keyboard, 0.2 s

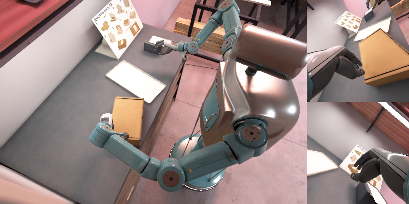R 73 836 951, -68 72 12, -69 -68 25, 22, tips 15 28 124, 21 66 125, 4 65 125. L -160 830 400, 0 100 8, 22 8 -97, 12, tips 15 -33 124, 21 -60 126, 4 -60 126. Base. Camera 957, 4 83 55, 100 -5 0

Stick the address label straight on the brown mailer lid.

R> d26 f5 w35 i3 e2 j3
